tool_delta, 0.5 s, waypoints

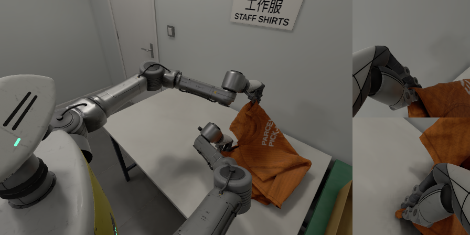R 243 761 638, 3 100 -4, 85 0 52, 0, tips 17 41 135, 26 53 135, 9 55 136, -11 52 132. L 384 475 711, 32 93 19, -79 37 -48, 0, tips 17 -43 134, 26 -55 136, 7 -53 136, -11 -51 131. Base. Camera 792, -1 63 78, 100 2 0

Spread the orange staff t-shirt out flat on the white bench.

R510498462500505500500t506543477i493477488m497488494r500499500 L500500500500500500501t505460479i492526487m498513492r500499500 B500500500
